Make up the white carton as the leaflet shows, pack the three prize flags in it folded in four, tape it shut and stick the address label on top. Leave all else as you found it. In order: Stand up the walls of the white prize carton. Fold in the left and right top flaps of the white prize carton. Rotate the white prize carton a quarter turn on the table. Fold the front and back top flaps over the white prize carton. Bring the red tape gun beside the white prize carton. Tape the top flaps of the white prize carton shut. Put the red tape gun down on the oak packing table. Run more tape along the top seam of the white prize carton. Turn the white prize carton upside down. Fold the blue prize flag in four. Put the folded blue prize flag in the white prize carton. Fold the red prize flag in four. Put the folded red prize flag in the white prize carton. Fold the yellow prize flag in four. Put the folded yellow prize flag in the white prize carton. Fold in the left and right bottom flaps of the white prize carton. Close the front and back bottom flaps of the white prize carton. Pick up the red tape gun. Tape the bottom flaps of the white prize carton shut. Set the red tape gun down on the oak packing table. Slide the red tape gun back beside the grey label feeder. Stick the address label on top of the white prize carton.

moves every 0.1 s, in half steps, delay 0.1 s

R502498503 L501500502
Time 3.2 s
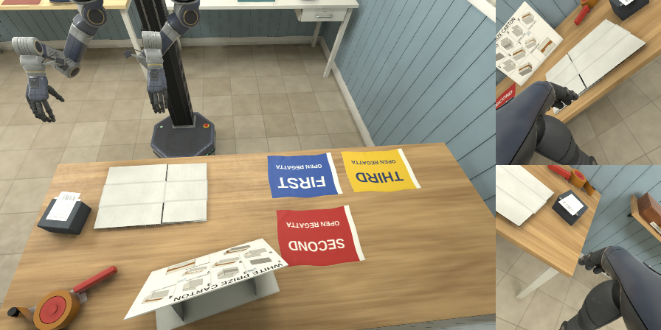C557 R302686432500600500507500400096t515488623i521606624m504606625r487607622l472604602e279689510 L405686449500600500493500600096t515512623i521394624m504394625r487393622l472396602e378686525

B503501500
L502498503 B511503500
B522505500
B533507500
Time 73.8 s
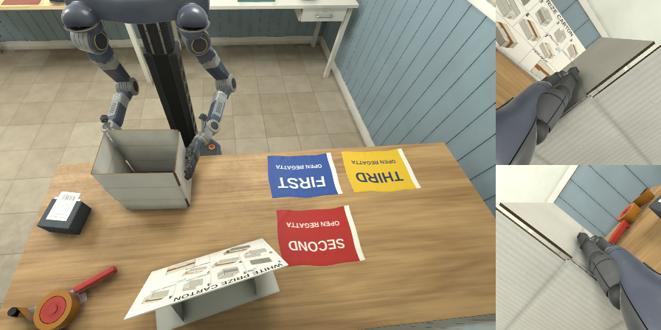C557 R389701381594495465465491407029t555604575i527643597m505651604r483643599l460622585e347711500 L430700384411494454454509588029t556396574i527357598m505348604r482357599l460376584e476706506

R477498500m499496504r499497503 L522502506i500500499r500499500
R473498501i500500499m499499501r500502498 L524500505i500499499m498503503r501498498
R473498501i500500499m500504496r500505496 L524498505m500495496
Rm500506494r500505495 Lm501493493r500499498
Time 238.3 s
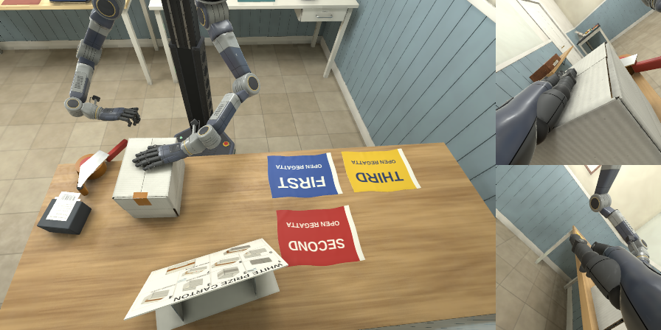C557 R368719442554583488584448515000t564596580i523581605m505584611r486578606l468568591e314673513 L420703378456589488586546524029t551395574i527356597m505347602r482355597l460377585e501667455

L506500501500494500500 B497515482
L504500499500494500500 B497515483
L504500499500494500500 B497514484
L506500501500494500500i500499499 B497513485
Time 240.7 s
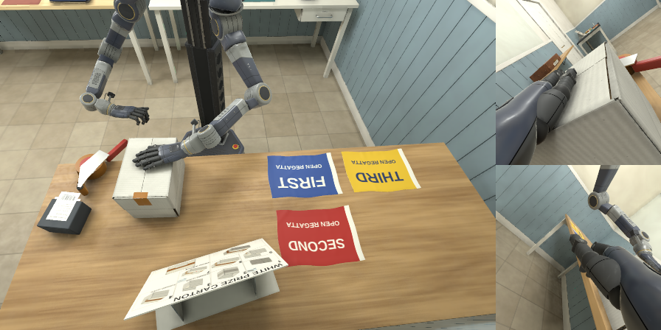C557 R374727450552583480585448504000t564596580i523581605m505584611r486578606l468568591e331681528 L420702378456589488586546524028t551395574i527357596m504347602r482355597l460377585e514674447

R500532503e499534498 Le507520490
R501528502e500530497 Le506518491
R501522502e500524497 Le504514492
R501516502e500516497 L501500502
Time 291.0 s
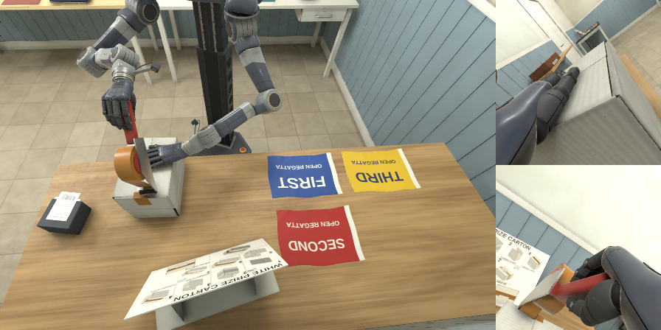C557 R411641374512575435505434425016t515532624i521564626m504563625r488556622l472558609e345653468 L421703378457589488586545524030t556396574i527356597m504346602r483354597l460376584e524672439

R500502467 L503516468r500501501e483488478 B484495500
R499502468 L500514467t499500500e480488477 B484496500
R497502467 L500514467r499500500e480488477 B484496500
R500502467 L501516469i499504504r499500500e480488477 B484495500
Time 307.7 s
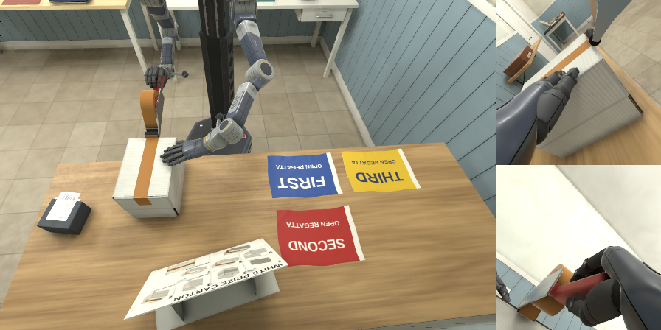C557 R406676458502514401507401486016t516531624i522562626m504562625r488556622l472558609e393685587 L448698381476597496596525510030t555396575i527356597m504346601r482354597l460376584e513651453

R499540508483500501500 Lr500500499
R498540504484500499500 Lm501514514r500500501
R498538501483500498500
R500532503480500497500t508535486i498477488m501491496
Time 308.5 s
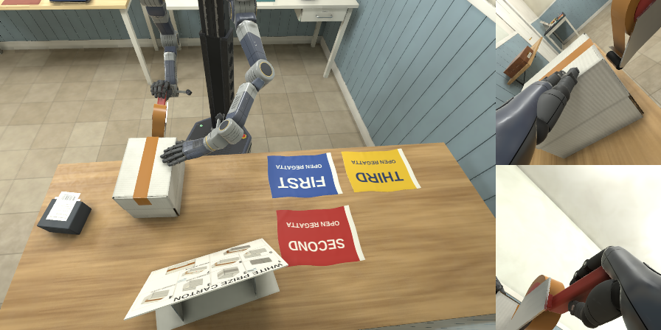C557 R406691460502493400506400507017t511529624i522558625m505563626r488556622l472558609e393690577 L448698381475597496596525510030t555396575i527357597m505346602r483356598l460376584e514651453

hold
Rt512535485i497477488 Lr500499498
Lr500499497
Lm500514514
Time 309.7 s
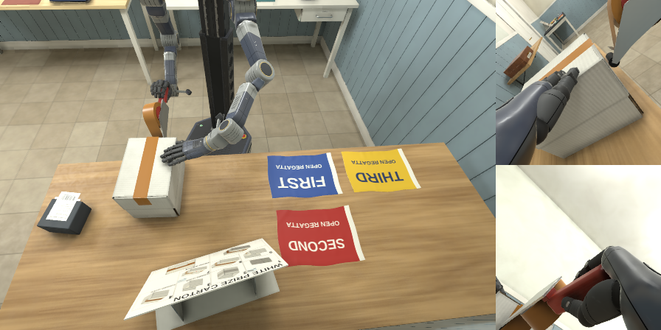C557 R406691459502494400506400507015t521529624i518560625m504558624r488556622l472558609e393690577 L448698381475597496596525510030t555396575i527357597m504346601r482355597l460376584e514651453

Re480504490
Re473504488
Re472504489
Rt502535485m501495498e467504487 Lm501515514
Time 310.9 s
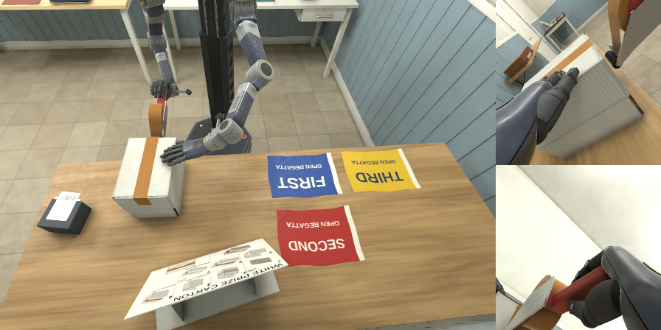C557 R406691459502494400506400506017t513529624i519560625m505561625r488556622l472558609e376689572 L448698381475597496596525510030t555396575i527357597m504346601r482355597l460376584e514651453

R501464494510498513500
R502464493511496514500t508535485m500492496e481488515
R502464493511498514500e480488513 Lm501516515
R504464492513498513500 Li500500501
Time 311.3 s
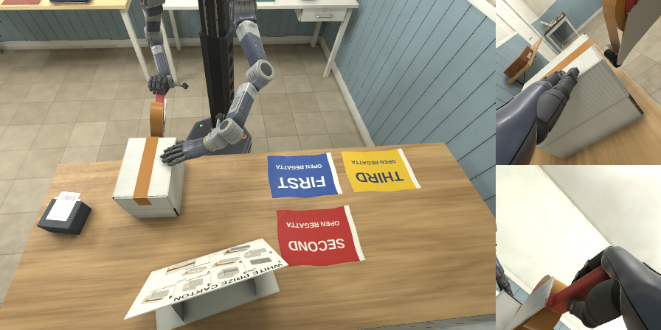C557 R406684458504505400517402496017t513529624i519560625m505562625r488556622l472558609e371686577 L448698381475597496596525510030t555396575i527357597m504346601r482355597l460376584e514651453

R506466491513498513500
R506466491511498514500 Li500501500
R504466489511496514500 Li500501500
R507466487510496513500 Li500499499
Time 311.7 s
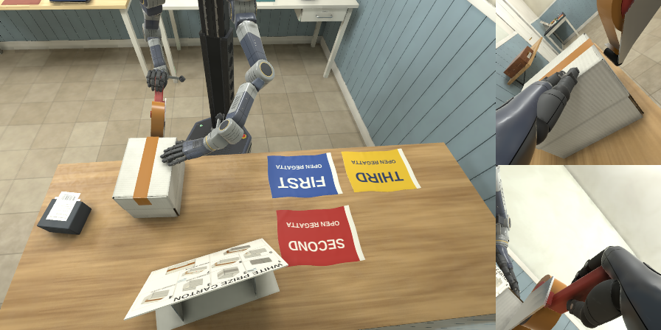C557 R407677455505518402528405484017t513529624i519560625m505562625r488556622l472558609e369684580 L448698381475597496596525510030t555396575i527357597m504346602r482355597l460376584e514651453

R505464484512498509500 Li500501501
R503462480515500503500 Li500501501
R501460479518500501500t509535485i501477490r500497499
R501460479518500501500 Lm501517516
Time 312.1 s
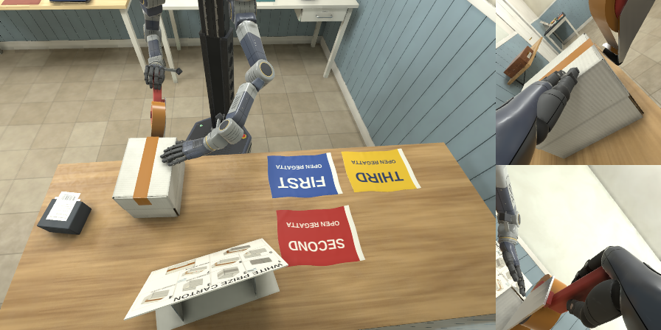C557 R408670451505531405534410472017t513529624i519560625m505562625r488556622l472558609e370685579 L448698381475597496596525510030t555396575i527357597m504346602r482355597l460376584e514651453

R502462476516500501500
R501464474516500501500m499492497r500502500
R502464473516500501500
R501464472517500499500
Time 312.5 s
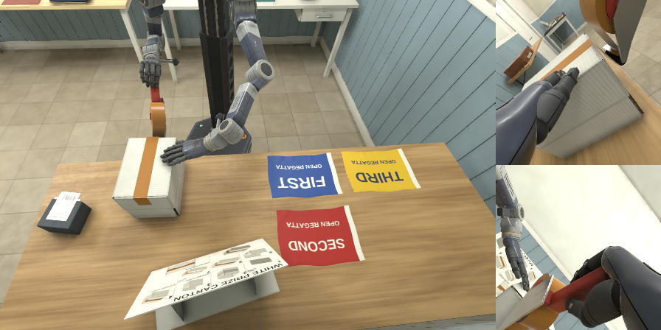C557 R408663445505546411535416459017t515529624i521559625m505561625r488555621l472558609e375689572 L448698381475597496596525510030t555396575i527357597m504346602r482355597l460376584e514651453

R501466472518500501500r500497499
R503468470518500501500
R503470468517500499500
R503470468516500501500t503535485r500501500e608494408
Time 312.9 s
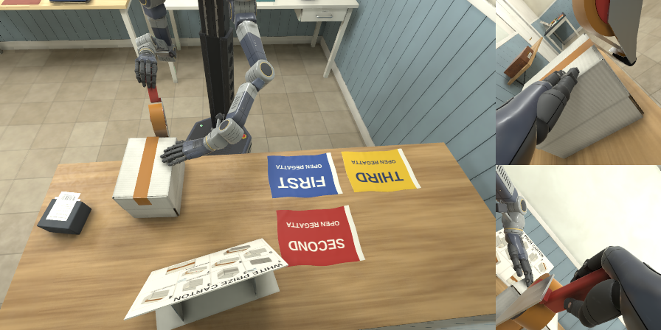C557 R409657439504559420535424445017t518529624i521560625m504561625r487553621l472558609e392696555 L448698381475597496596525510030t555396575i527357597m505346602r482355597l460376584e514651453

R502472466517500502500e592480402
R499472466518500501500e583472401 Lm500517515
R500480477512500499500r501498500e551478436
R501488494e515492481
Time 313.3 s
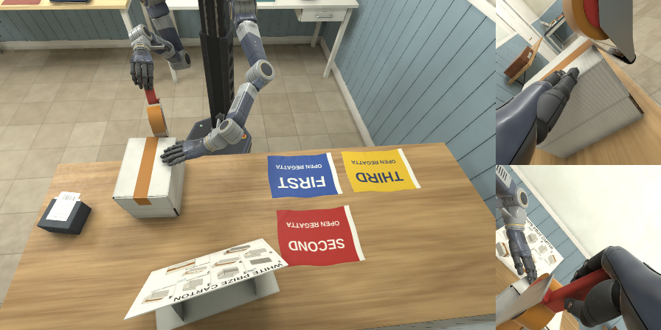C557 R409652431504570429536433435017t517529624i521560625m504561625r487555621l472558609e414691532 L448698381475597496596525510030t555396575i527357597m505347602r482355597l460376584e514651453

R500494503497500500500e501500502
Rt503535485i499476489r499502501e498504504
R498498501496500498500 Lm500517515
hold
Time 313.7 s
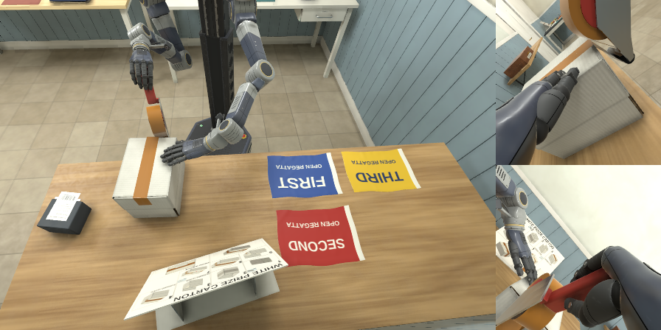C557 R409652431504571429536433435017t517529624i521560626m504561625r488554621l472558609e416690529 L448698381475597496596525510030t555396575i527357597m504347602r482355597l460376584e514651453

hold
R495502516489504496500
R490508533480508493500
R488510540480508493500t502535485r501499499
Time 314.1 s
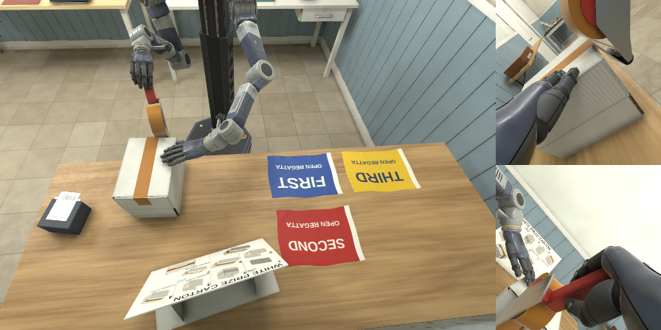C557 R408653433504567426533429437017t517529624i521560626m504561625r487556622l472558609e413692533 L448698381475597496596525510030t555396575i527357597m505347602r482355597l460376584e514651453

R488510537480508493500
R490512533478508491500
R490510530478508491500t502535485i499477489m501492496r500497499
R493510530478508491500 Lm501517515
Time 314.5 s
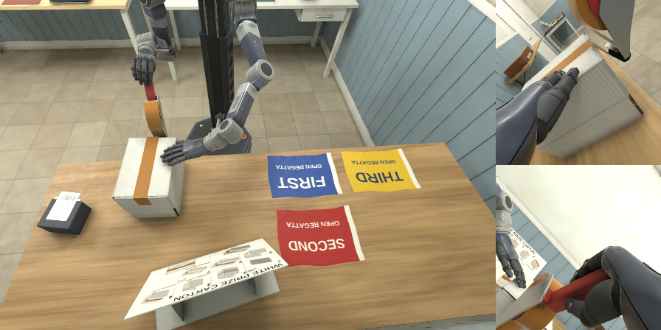C557 R406655440502556417525419446017t516529624i521560625m504561625r488555621l472558609e391695554 L448698381475597496596525510029t555396575i527357597m504347602r482355597l460376584e514651453

R494512532478508491500
R498514527481506495500i504476489r500501501
R500512520484504495500
R501510517486502495500t503535485r500502501 Lm501516515
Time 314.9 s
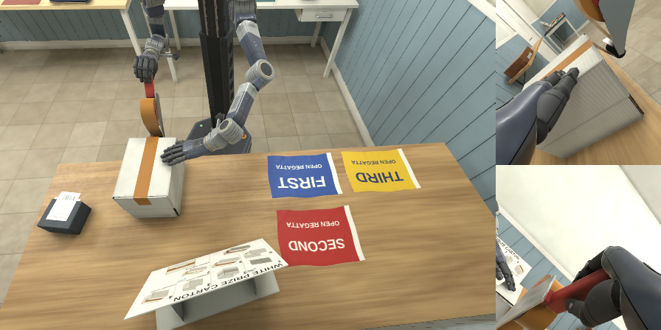C557 R405658446499544410519412456017t516529624i520560625m505561625r488554621l472558609e381691570 L448698381475597496596525510029t555396575i527357597m504347602r482355597l460376584e514651453

R501510517488502497500t502535485i498478490
R501510517486502498500
R501510514485502497500r500498499
R499512516483502498500
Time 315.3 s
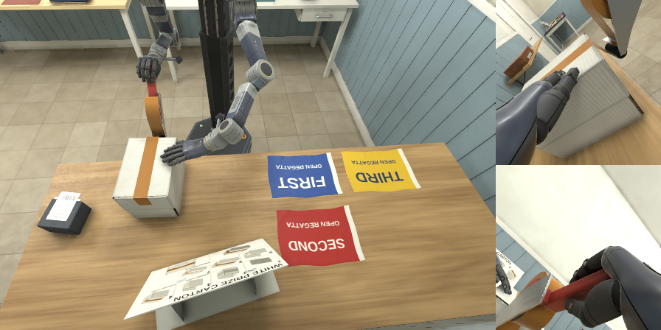C557 R405661450498536407516408464017t515529624i522559625m505561625r487556622l472558609e392689579 L448698381475597496596525510030t555396575i527357597m504347602r482355597l460376584e514651453

R500516520480502497500
R500520523478502497500
R500522523476504495500
R500524523476504495500
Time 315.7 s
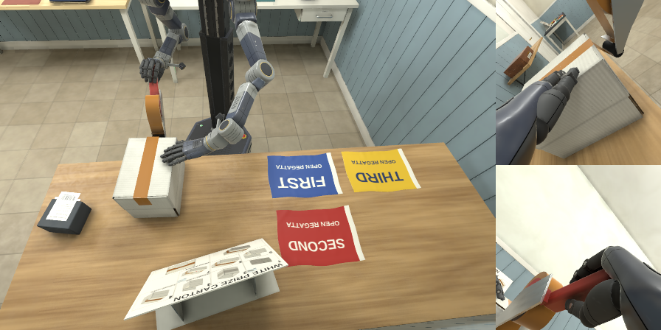C557 R405665454497524403514404476017t515529624i522559625m505561625r487555621l472558609e405685585 L448698381475597496596525510030t555396575i527357597m504346602r482355597l460376584e514651453

R500526520476504498500
R502526519476504498500
R501526517475504497500
R502528516475502497500
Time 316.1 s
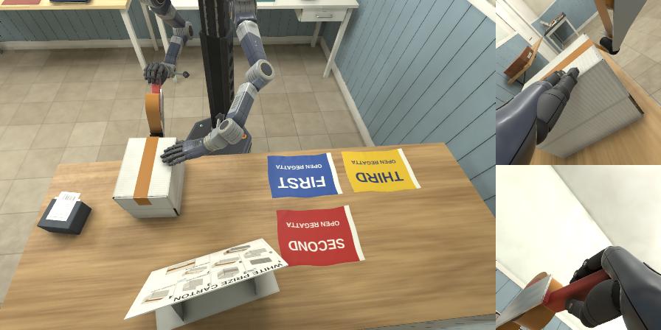C557 R405671458494508401511401491017t515529624i522559625m505561625r487555621l472558609e412683586 L448698381475597496596525510030t555396575i527357597m504346602r482355597l460376584e514651453

R503530513478502497500
R503528510478504497500
R503528510475504497500e501516469
R503530508475504497500
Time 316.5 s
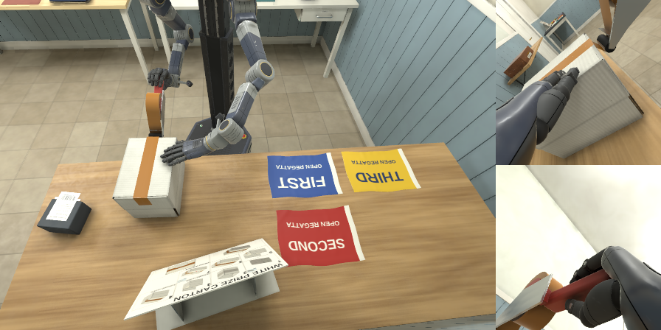C557 R406677461491492401509401507017t515529624i522559625m505561625r487555621l472558609e412685582 L448698381475597496596525510030t555396575i527357597m504346602r482355597l460376584e514651453

R504530505476504498500
R504526505479504499500 Lm501517516
R501514504
R498502501494500499500
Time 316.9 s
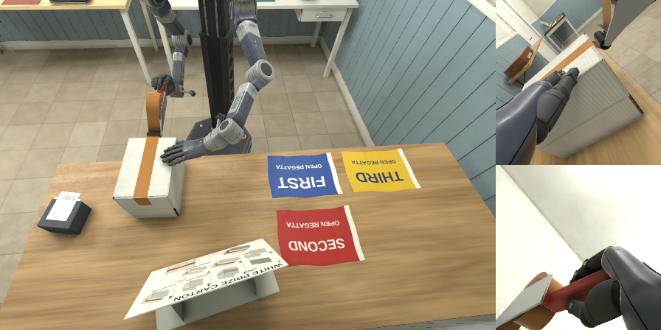C557 R407683462487478403508403521017t515529624i522559625m505561625r487555621l472558609e411689575 L448698381475597496596525510030t555396575i527357597m505346602r482355597l460376584e514651453

Lm501517515
hold
R500498500t504536484r501498499
R500504500495500496500
R499508498491500494500 Lm500517515
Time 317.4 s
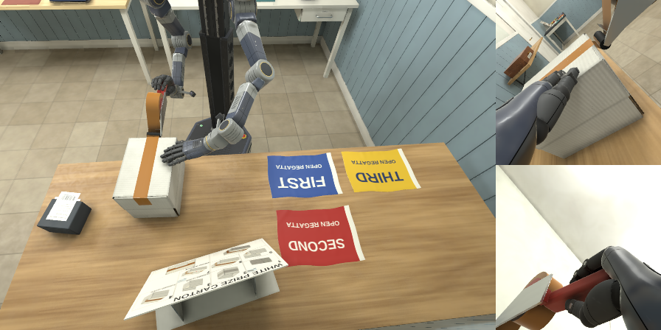C557 R407683462488478403508403522017t515529624i522559625m505561625r488555621l472558609e410689574 L448698381475597496596525510030t555396575i527357597m505347602r482355597l460376584e514651453

R499510496490500493500
R501510494492498493500
R501508494492498493500
R499508496492500493500
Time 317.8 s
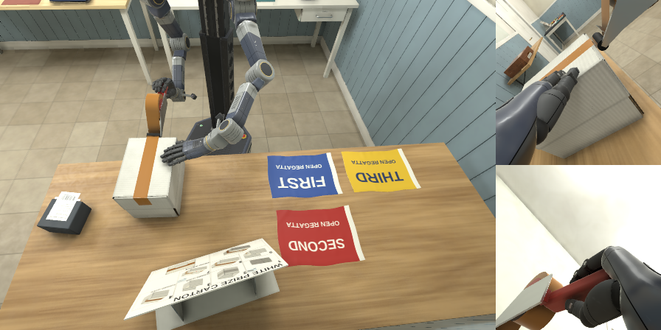C557 R407686461487474404503403526017t515529624i522559625m505561625r488554621l472558609e408691570 L448698381475597496596525510030t555396575i527357597m504347602r482355597l460376584e514651453

R499510496492500493500
R500508493492500493500
R498504494
Lm502516515
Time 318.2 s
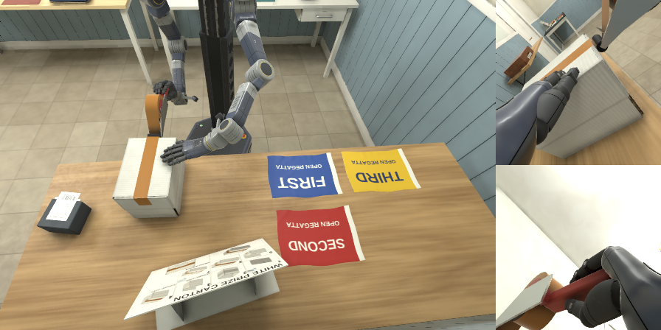C557 R407688461486471405498405530017t515529624i522559625m505561625r488554621l472558609e405693566 L448698381475597496596525510029t555396575i527357597m503347602r482355597l460376584e514651453

hold
Lm503516515
Rr499500500
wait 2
R499502496
R499508496498500501500 Lm503517515
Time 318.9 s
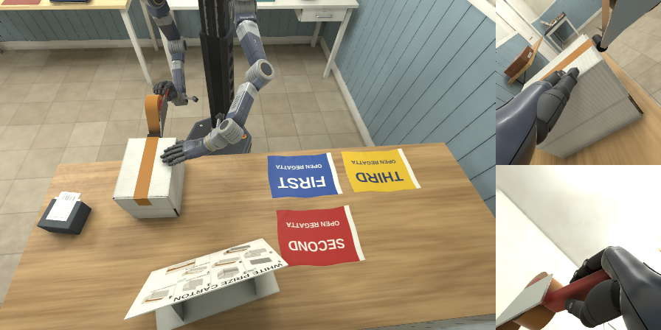C557 R407689460485471406498405530017t515529624i522559625m505561625r487555621l472558609e404693566 L448698381475597496596525510030t555396575i527357597m504346602r482355597l460376584e513651453

R499512496
R499512496500500500500
R499510496
R499512496
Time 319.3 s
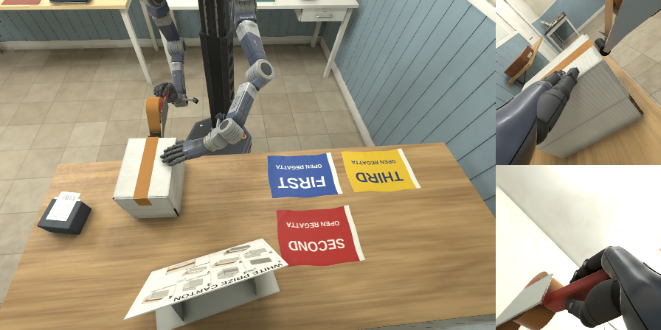C557 R407691460486471405498404529017t515529624i522559625m505561625r487555621l472558609e403693565 L448698381475597496596525510029t555396575i527357597m504347602r482355597l460376584e513651453

R499512496500500500500
R499510496 Lm503516514
R499512496
R498512494500500500500 Lm504516514
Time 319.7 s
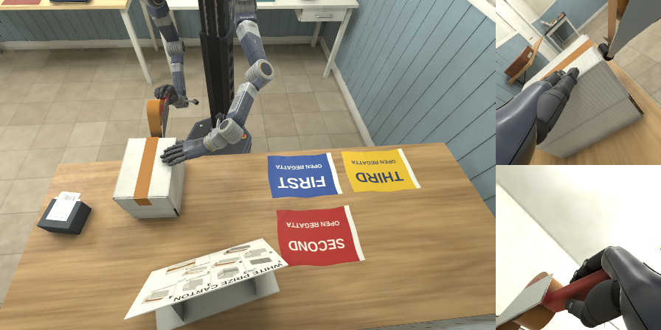C557 R407694460486472405498404528017t515529624i522559625m505561625r487555621l472558609e402694563 L448698381475597496596525510029t555396575i527357597m504347602r482355597l460376584e513651453

R498512494 Lm504516515
R499508496
R499504496498500501500
hold
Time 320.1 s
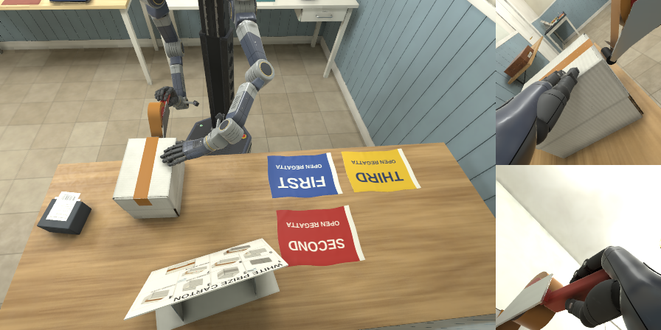C557 R407697460486473405498404527017t515529624i522559625m505561625r487555621l472558609e401694562 L448698381475597496596525511030t555396575i527357597m504346602r482355597l460376584e513651453

hold
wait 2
Re483502498
Re475502497
Re469504496
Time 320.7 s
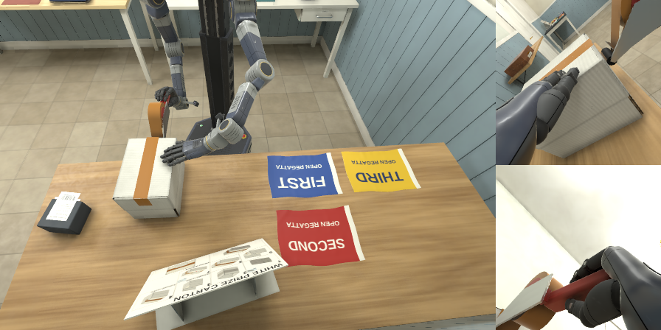C557 R407697460486473405498404527017t515529624i522559625m505561625r487555621l472558609e401694562 L448698381475597496596525511030t555396575i527357597m504346602r482355597l460376584e514651453

Re464504495
Re457504493
Re451504492
Re447504490 Lm504517515
Re442504489
Re436506489
Re432506487
Re428506485
Re422506484
Re418506482
Re414506480 Lm504516515
Re410506478
Re405506477
R499496496500500500500e399504476
R499482496506500501500
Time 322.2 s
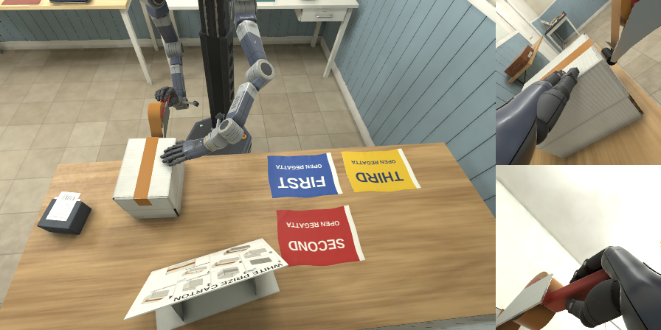C557 R406698460486474405498404527017t515529624i522559625m505561625r487555621l472558609e401694562 L448698381475597496596525511030t555396575i527357597m504346602r482355597l460376584e514651453

R503456490513500500500
R502434486518500501500
R503422485524500502500 Lm503517515
R504414482527498502500
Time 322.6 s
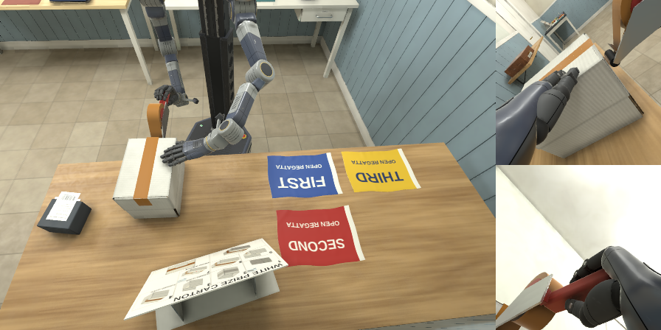C557 R406695460484481403498402519017t516529624i522559625m505561625r487555621l472558609e391694565 L448698380475597496596525511030t555396575i527357597m505346602r482355597l460376584e514651453

R504416482528496504500
R504440489522498503500t504537483r501499500 Lm503517515
R502456489516500501500
R503456488516500501500
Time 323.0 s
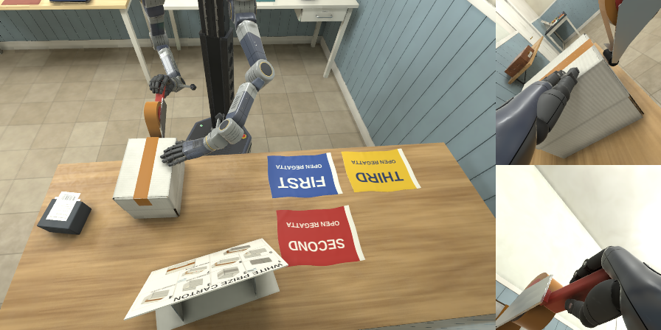C557 R406682456485502401500400498017t516529624i522559625m505561625r488555621l472558609e379690574 L448698381475597496596525511029t555396575i527357597m505347602r482355597l460376584e514651453

R502456486517500502500
R501458484516500501500
R501458482516500501500 Lm503517515
R503458480517500502500
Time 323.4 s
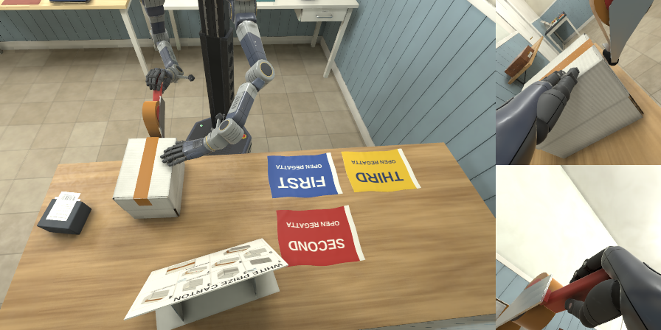C557 R407673452485517403501402482017t516529624i522560625m505561625r488555621l472558609e380688577 L448698381475597496596525511029t555396575i527357597m505347602r482355597l460376584e514651453

R503460480518500501500
R501462479517500499500 Lm502516515
R502462476516500501500
R502466476517500502500
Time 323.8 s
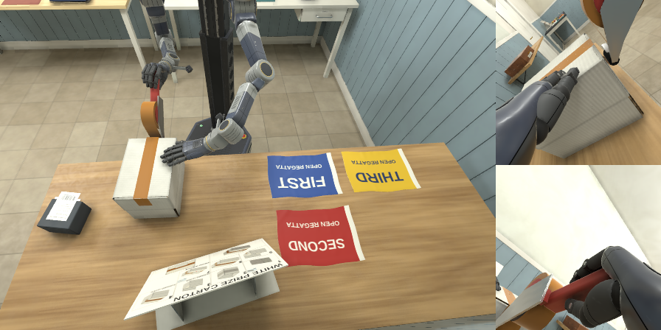C557 R407666447485533407501406467017t516529624i522560625m505561625r488555621l472558609e386690576 L448698381475597496596525511030t555396575i527357597m505347602r482355597l460376584e514651453

R500466477514500502500
R500466477513500500500
R502466473514500502500
R503468470517500502500
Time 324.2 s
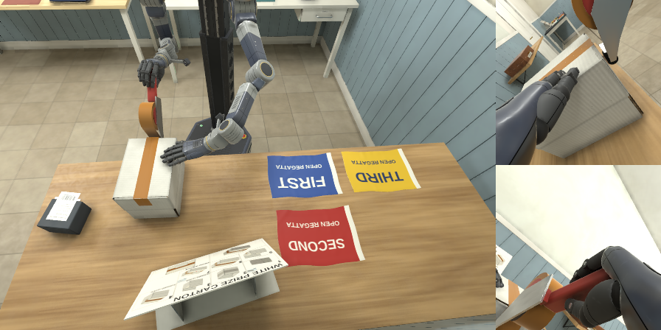C557 R407660442485545412502411454017t516529624i522560625m505561625r488555621l472558609e392693568 L448698381475597496596525511030t555396575i527357597m504346602r482355597l460376584e514651453

R503470468518500501500
R502474473516500501500
R502484486507498502500 Lm502517515
hold
